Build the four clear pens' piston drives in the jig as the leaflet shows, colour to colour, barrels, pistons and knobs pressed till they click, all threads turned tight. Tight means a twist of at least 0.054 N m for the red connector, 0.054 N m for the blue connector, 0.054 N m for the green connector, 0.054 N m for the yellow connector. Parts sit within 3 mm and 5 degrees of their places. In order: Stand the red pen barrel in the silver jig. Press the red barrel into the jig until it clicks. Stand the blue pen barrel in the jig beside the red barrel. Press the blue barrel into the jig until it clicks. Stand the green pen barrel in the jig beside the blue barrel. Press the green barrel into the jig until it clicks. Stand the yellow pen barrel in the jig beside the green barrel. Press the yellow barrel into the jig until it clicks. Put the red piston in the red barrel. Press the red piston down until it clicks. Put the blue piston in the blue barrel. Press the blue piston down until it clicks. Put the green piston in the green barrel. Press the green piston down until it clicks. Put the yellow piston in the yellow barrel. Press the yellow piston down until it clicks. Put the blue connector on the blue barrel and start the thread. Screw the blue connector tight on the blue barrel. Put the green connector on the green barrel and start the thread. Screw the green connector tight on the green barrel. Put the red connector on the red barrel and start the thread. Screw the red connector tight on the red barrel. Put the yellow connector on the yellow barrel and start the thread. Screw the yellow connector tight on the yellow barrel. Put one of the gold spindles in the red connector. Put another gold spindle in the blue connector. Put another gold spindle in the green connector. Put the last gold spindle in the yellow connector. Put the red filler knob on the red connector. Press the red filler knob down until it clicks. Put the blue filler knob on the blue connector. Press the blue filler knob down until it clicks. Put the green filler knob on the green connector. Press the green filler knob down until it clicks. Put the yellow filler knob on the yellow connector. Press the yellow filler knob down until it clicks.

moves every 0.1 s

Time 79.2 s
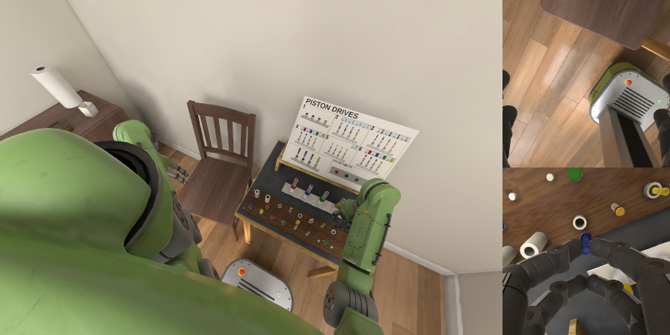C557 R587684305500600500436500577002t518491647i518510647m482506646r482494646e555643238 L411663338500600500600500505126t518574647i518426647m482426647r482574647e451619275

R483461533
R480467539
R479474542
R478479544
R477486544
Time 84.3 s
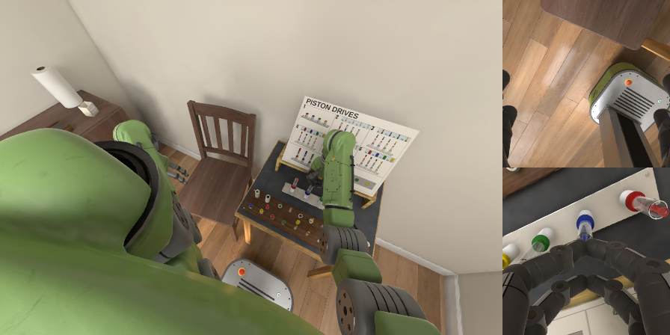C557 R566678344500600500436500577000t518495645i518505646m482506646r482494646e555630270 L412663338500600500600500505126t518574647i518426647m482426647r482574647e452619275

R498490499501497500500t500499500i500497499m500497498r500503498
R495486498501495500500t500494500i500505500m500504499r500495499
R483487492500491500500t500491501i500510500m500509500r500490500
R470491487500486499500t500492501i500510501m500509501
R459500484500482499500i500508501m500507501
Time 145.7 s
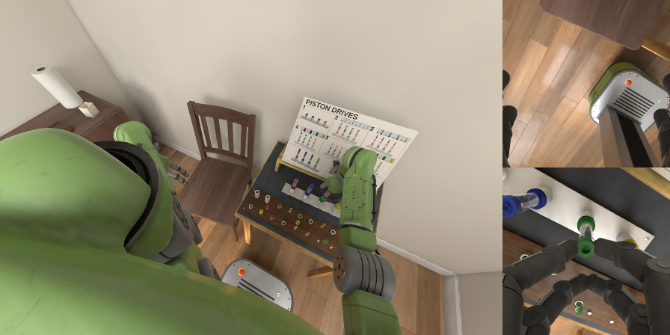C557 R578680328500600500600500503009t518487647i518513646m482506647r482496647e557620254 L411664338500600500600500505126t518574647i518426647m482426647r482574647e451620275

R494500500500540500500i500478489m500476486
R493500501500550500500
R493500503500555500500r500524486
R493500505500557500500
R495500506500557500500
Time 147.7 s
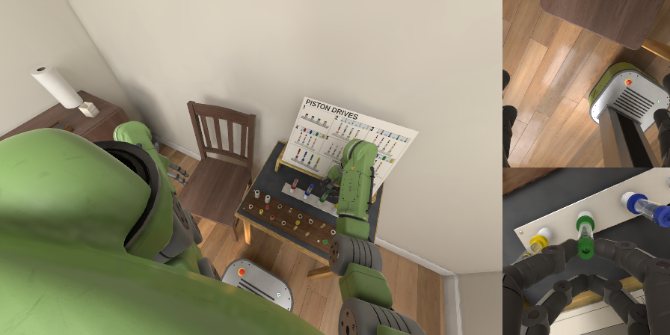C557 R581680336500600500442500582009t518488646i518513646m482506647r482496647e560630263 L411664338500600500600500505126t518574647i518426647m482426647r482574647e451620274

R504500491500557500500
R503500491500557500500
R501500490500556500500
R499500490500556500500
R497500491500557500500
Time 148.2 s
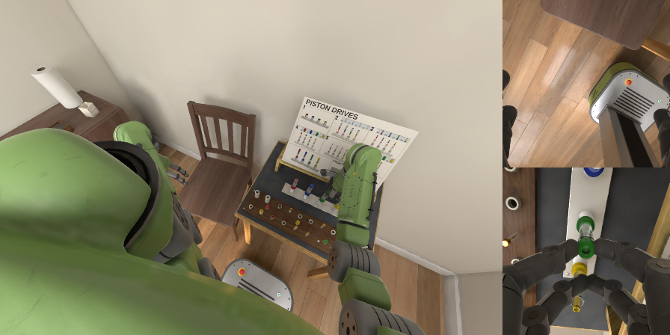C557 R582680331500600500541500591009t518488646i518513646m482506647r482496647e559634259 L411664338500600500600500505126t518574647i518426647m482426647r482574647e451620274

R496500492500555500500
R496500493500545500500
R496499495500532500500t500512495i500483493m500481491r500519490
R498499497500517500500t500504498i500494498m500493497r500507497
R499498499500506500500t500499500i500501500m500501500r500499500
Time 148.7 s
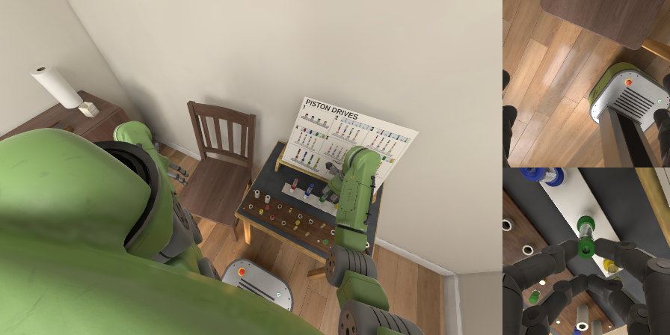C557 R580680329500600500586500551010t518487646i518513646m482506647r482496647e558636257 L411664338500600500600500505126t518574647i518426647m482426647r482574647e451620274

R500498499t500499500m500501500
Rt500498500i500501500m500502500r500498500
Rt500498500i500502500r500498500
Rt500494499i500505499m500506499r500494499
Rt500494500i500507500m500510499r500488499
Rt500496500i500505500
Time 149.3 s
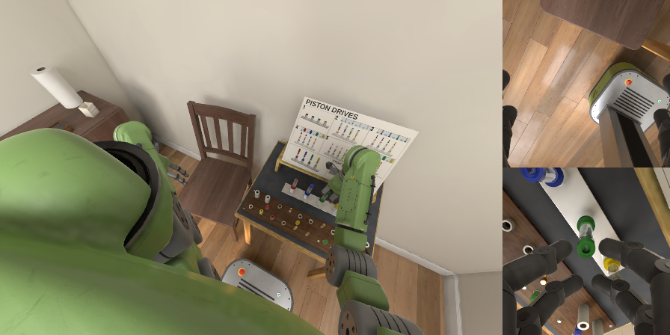C557 R580680329500600500586500551024t518480646i518520646m482514646r482487647e558636257 L411664338500600500600500505126t518574647i518426647m482426647r482574647e451620274

R501499499500497500500t500500501i500501501
R503499501500482500500i500498500
R504499503500465500500
R505500505500451500500
R504500506500444500500
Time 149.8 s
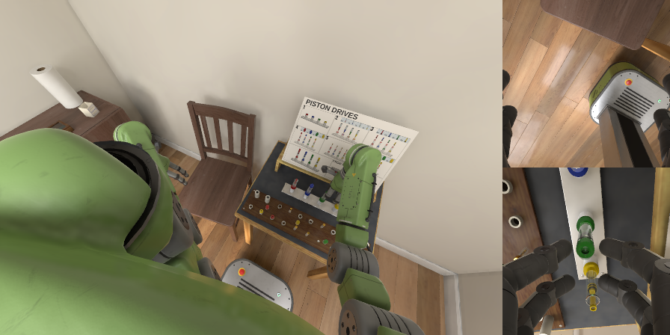C557 R581680330500600500555500584022t518481647i518519646m482519646r482481647e559635259 L411664338500600500600500505126t518574647i518426647m482426647r482574647e451620274

R503499507500442500500
R501499508501441500500
R499499508501441500500
R497499507500441500500
R495499506500441500500
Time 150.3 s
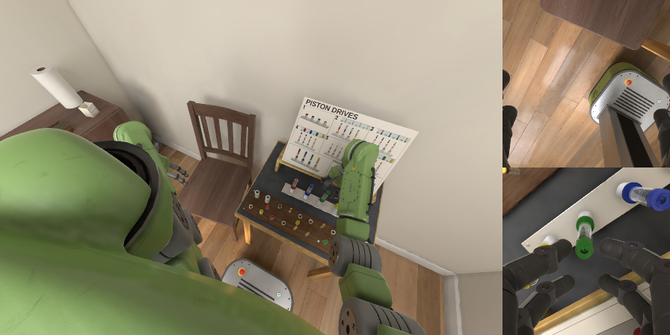C557 R581680335500600500442500582022t518481647i518519646m482519646r482481647e560631262 L411664338500600500600500505126t518574647i518426647m482426647r482574647e451620274

R494499505500441500500
R493500503500441500500
R492499502501440500500
R492499500501441500500
R491499498500441500500
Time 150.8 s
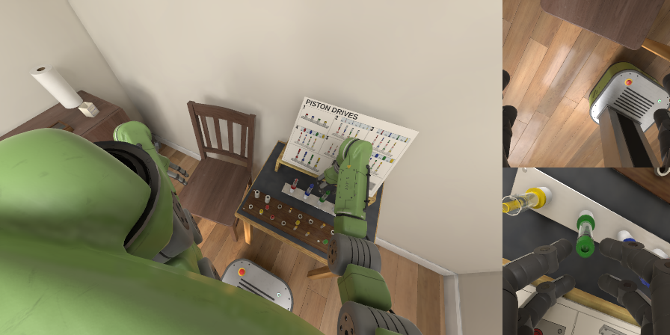C557 R577680337500600500401500486022t518481647i518519646m482519646r482481647e558628263 L411664338500600500600500505126t518574647i518426647m482426647r482574647e451620274

R491500496500441500500
R493500494500441500500
R494499493500441500500
R495499492500441500500
R497500490500440500500
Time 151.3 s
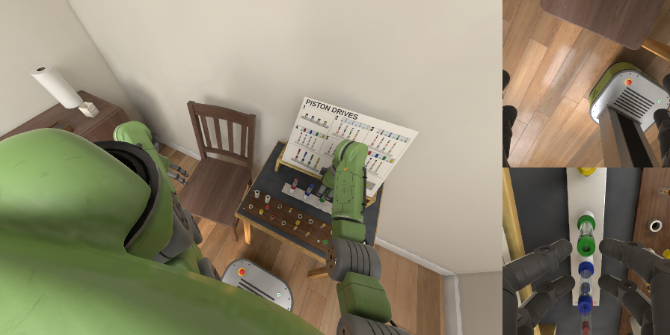C557 R573680334500600500466500406022t518481647i518519646m482519646r482481647e556627260 L411664338500600500600500505126t518574647i518426647m482426647r482574647e451620274

R499500489500440500500
R501499490500441500500
R502499491500441500500
R504500491500441500500
R506500492500441500500
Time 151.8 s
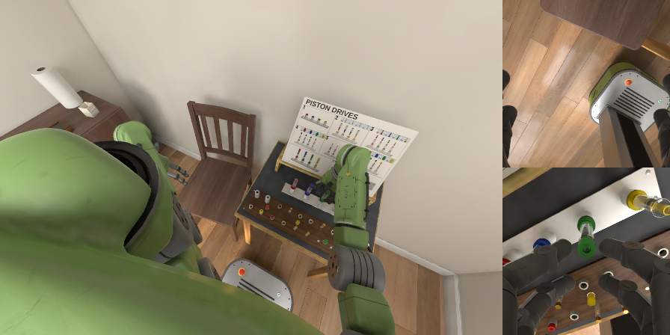C557 R574680330500600500560500420022t518481647i518519646m482519646r482481647e556625256 L411664338500600500600500505126t518574647i518426647m482426647r482574647e451620274

R508499493500441500500
R508499494500442500500
R507499497500450500500
R506500498500461500500
R504499499500476500500
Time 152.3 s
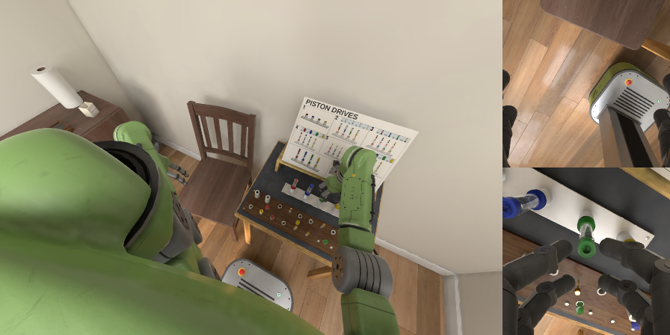C557 R578680328500600500600500507022t518481647i518519646m482519646r482481647e557622254 L411664338500600500600500505126t518574647i518426647m482426647r482574647e451620275

R502500499500487500500
R501499499
hold
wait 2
R501500499
Rt500504500i500498500m500498500r500503500
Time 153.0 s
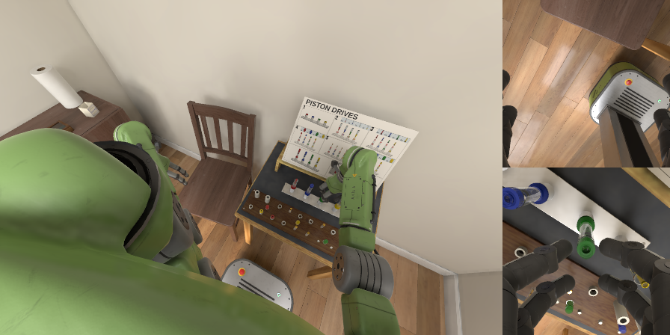C557 R578680328500600500599500514022t518481647i518519646m482519646r482481647e557621254 L411664338500600500600500505126t518574647i518426647m482426647r482574647e451620274

R501499499t500506500i500495500m500495500r500505500
R501499499
Rt500506500i500495500m500495500r500505500
Rt500501499i500495500m500495500r500505500
Ri500500501m500495500r500505500
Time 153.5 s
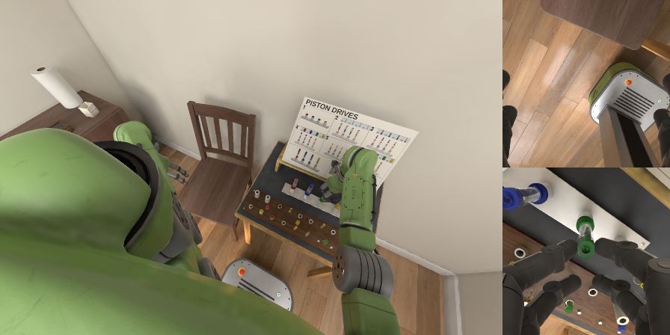C557 R579680328500600500599500513012t518486647i518514647m482512647r482488647e557621254 L411664338500600500600500505126t518574647i518426647m482426647r482574647e451620274

Ri500501500m500495500r500505500
Ri500500499m500495500r500505500
Ri500500499m500495500r500505500
Ri500498500m500499500r500501500
Rt500507497i500488496m500491495r500510495
Rt500514494i500479491m500482490r500519489
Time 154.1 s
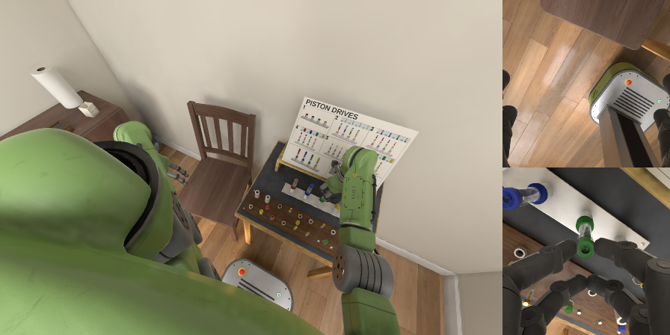C557 R579680328500600500599500513011t518486646i518513647m482506646r482494646e557621254 L411664338500600500600500505126t518574647i518426647m482426647r482574647e451620274

Rt500518491i500473486m500476485r500524485
R499499499500503500500i500475487m500478487
R498499499500509500500m500478487
R496499499500521500500t500517492
R495499499501534500500
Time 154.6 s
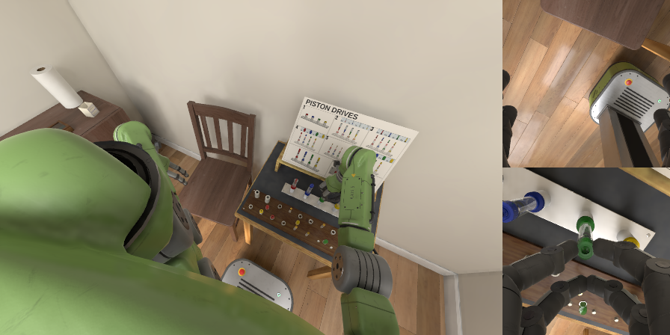C557 R577680328500600500600500491009t518487646i518512646m482505645r482495645e557622254 L411664338500600500600500505126t518574647i518426647m482426647r482574647e451620274

R493499501501546500500
R492500502500555500500
R493500504500559500500
R494499506500560500500
R496499507500560500500
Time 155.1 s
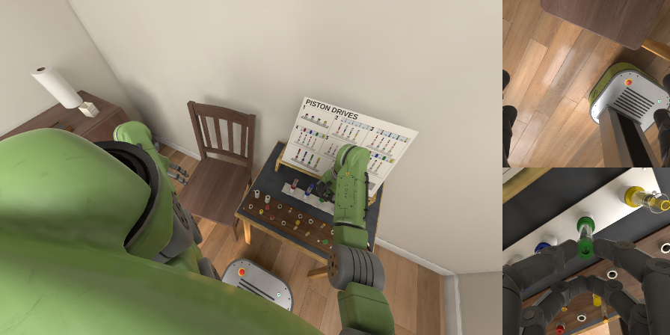C557 R574680331500600500544499410009t518487646i518512646m482505645r482495645e556626256 L411664338500600500600500505126t518574647i518426647m482426647r482574647e451620274

R498499508501560500500
R500500508501560500500
R502500507500560500500
R504499507500560500500
R505500506500560500500
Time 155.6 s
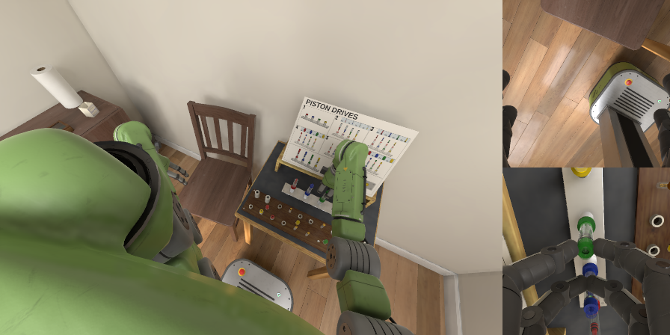C557 R574680336500600500439500421009t518487646i518512646m482505645r482495645e557628261 L411664338500600500600500505126t518574647i518426647m482426647r482574647e451620274

R507500505501560500500
R508499503501560500500
R509499501500560500500
R510500500500560500500
R510500498500560500500
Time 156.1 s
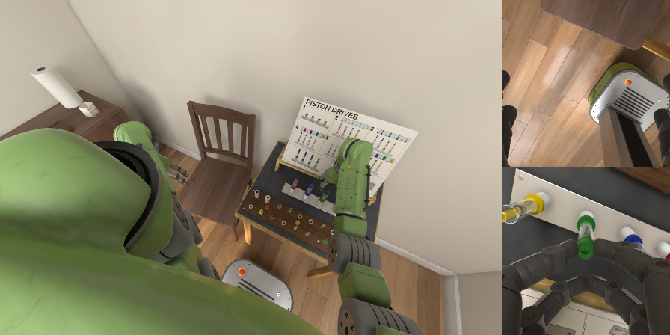C557 R579680337500600500402500519009t518487646i518512646m482505645r482495645e559629263 L411664338500600500600500505126t518574647i518426647m482426647r482574647e451620274

R509500496500560500500
R508500494500560500500
R507500492500560500500
R505500491500560500500
R503500490500560500500
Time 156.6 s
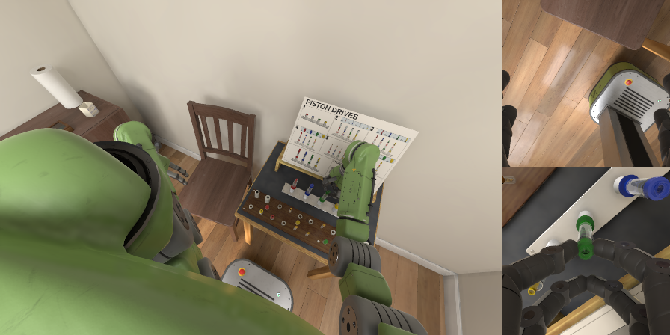C557 R582681334500600500473500596009t518487646i518512646m482505645r482495645e560632262 L411664338500600500600500505126t518574647i518426647m482426647r482574647e451620274

R501500490500560500500
R499500490500560500500
R498500490500560500500
R496500491500558500500
R496500493500548500500
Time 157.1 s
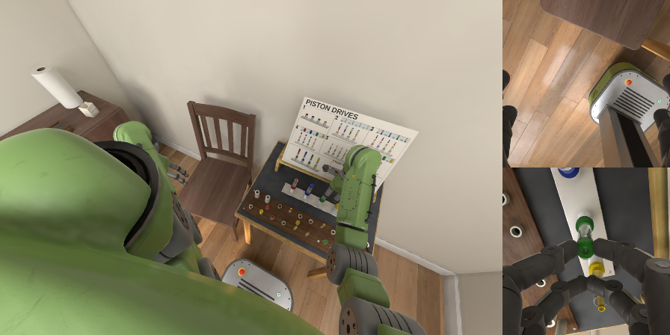C557 R581681330500600500572500569009t518487646i518512646m482505645r482495645e559636258 L411664338500600500600500505126t518574647i518426647m482426647r482574647e451620274

R496500495500535500500t500513495i500481491m500483491r500517491
R498499497500518500500t500504499i500493498m500494498r500506498
R499498498500506500500t500499500i500501500m500501500r500499500
R500498499m500501500r500499500
Rt500498499i500502499m500502499r500499499e501493501
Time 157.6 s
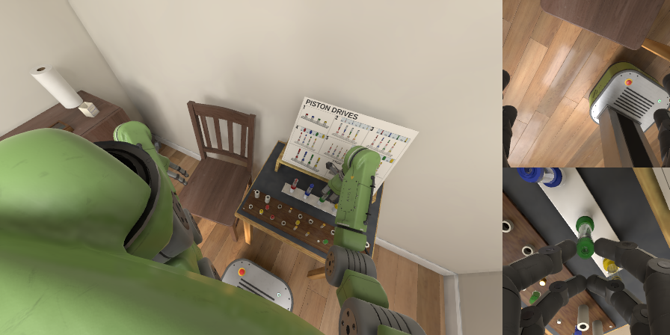C557 R580680329500600500586500550013t518485646i518514647m482507646r482493646e558637257 L411664338500600500600500505126t518574647i518426647m482426647r482574647e451620274

Rt500498499i500502499m500502499r500498499
Rt500495500i500505500m500506500r500494500
Rm500510501r500490501
R501499499500497500500i500503501r500490502
R502499501500482500500t500500501m500507501r500493501
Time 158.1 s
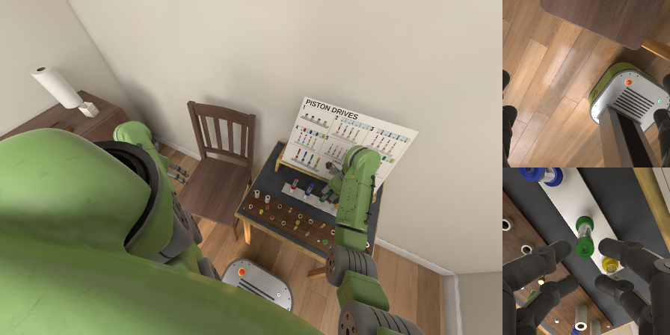C557 R580680329500600500584500555022t518480646i518519646m482516646r482484646e558636257 L411664338500600500600500505126t518574647i518426647m482426647r482574647e451620274

R504499503500465500500
R505499504500451500500
R505499506500444500500
R503500507500441500500
R501499508500441500500
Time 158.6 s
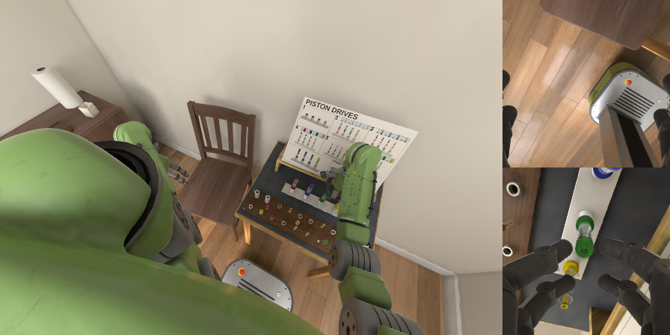C557 R582680333500600500504500600022t518481647i518519647m482519646r482481647e560633260 L411664338500600500600500505126t518574647i518426647m482426647r482574647e451620274

R499500507500441500500
R497499507500441500500
R495499506500440500500
R494499505501441500500
R493500504501441500500
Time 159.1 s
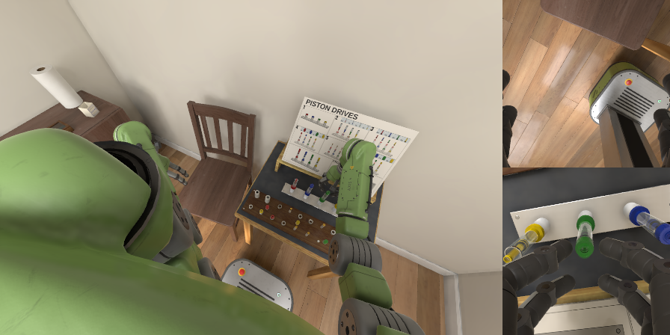C557 R580680337500600500413500549022t518481647i518519647m482519646r482481647e559629263 L411664338500600500600500505126t518574647i518426647m482426647r482574647e451620274

R492500502500441500500
R492499500500441500500
R491499498500441500500
R492499496500441500500
R493500494500441500500
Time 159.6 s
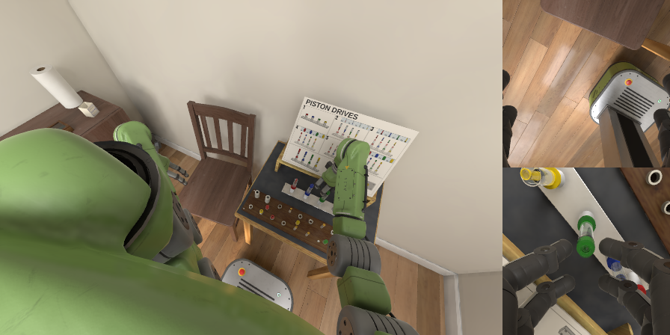C557 R576680337500600500416500446022t518481647i518519647m482519646r482481647e557628262 L411664338500600500600500505126t518574647i518426647m482426647r482574647e451620274

R494500493500441500500
R495500492500441500500
R496499491500441500500
R498500490500441500500
R501500490500441500500
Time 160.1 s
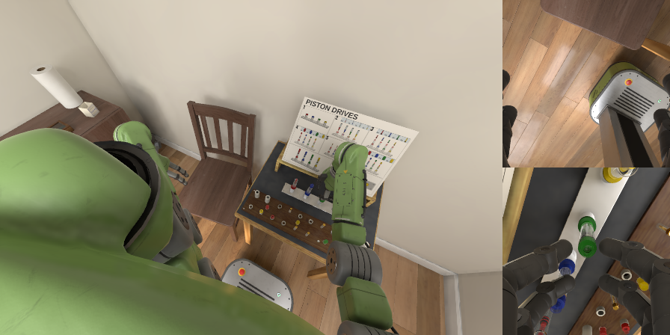C557 R573680333500600500499500400022t518481647i518519647m482519646r482481647e556626258 L411664338500600500600500505126t518574647i518426647m482426647r482574647e451620274

R503500489500441500500
R504499490500440500500
R506499492500440500500
R508499494500441500500
R508500495500443500500
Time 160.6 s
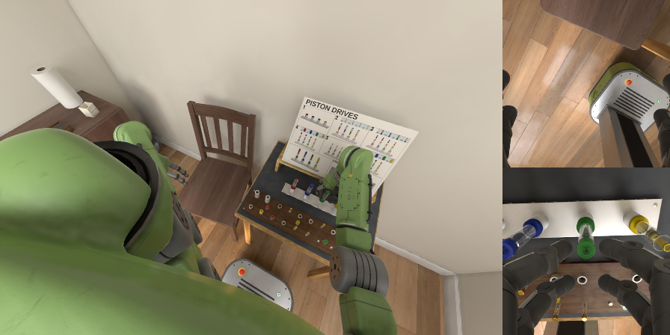C557 R576680329500600500593500462022t518481647i518519647m482519646r482481647e556624254 L411664338500600500600500505126t518574647i518426647m482426647r482574647e451620275

R507500497500450500500
R506500498500461500500
R504499499500475500500
R502499499500487500500
R501499499
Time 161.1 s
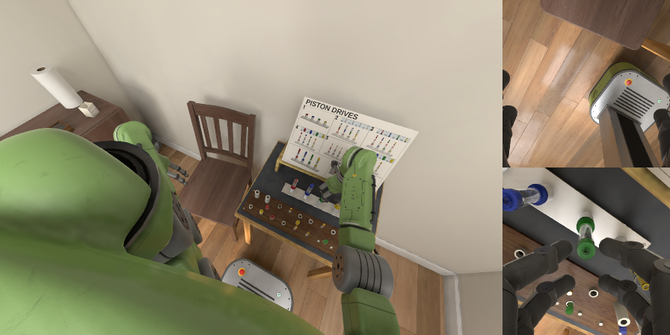C557 R578680329500600500599500514022t518481647i518519647m482519646r482481647e557622254 L411664338500600500600500505126t518574647i518426647m482426647r482574647e451620274

hold
hold
R501499498
R501498498t501503500i500497500m500498500r500503500
Rt501505500i500495500m500496500r500505500
Rt500505500i500495500
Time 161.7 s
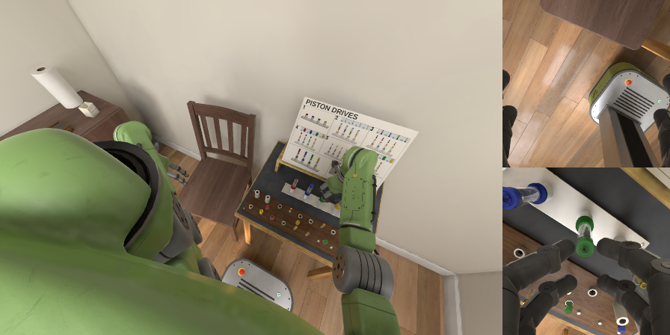C557 R579680328500600500599500514017t519483647i518517647m482517646r482483647e557621254 L411664338500600500600500505126t518574647i518426647m482426647r482574647e451620274

Rt500505500i500495500m500496500r500505500
Rt500501500i500494500m500496501r500505500
Ri500499500m500496501r500505500
Rm500495500r500505500
Rm500494500r500505500
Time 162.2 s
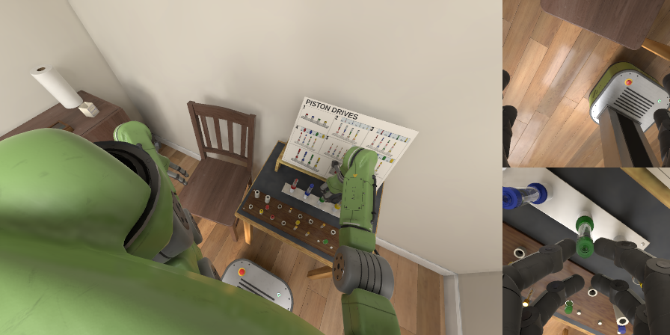C557 R579680328500600500599500513013t519485647i518514647m482511647r482491647e557621254 L411664338500600500600500505126t518574647i518426647m482426647r482574647e451620274

Rm500494499r500505500
Rm500495500r500504500
Rt500505498i500493497m500495497r500505497
Rt500512495i500483493m500486493r500514492
Rt500518491i500474487m500477486r500523486
Rt500519491i500473486m500476486r500524486
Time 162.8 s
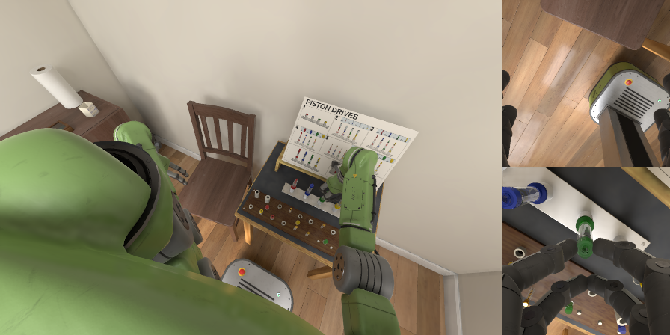C557 R579680328500600500599500513009t519487646i518512646m482506646r482495645e557621254 L411664338500600500600500505126t518574647i518426647m482426647r482574647e451620274

Ri500474487r500523487
R500499499500503500500m500477487
R499500499500509500500
R497500499500521500500
R495499500500534500500
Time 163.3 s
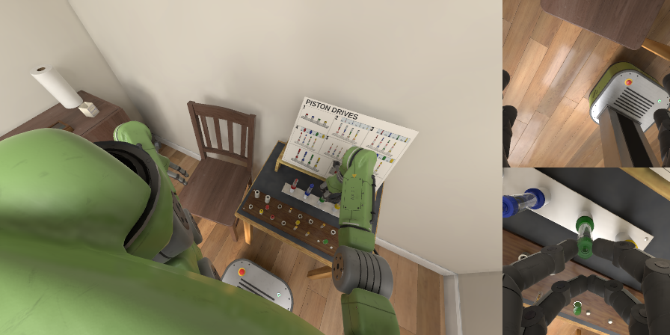C557 R578680328500600500600500498009t519487646i518512646m482506645r482496645e557622254 L411664338500600500600500505126t518574647i518426647m482426647r482574647e451620274

R493500501500546500500
R492500502500555500500
R493500504500559500500
R494500506500560500500
R496500507501560500500
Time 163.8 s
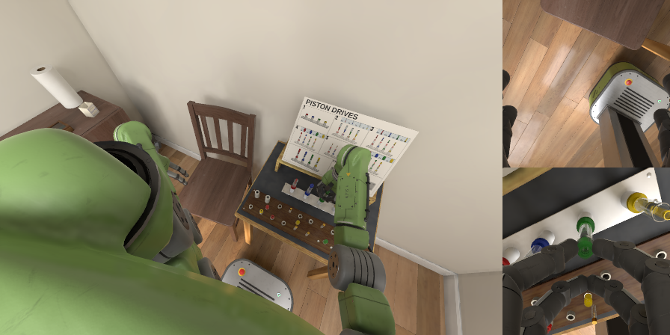C557 R574680331500600500554500416009t519487646i518512646m482506645r482496645e556625256 L411664338500600500600500505126t518574647i518426647m482426647r482574647e451620275

R498500507501560500500
R500500508500560500500
R502500508500560500500
R504500507500561500500
R505500506500560500500
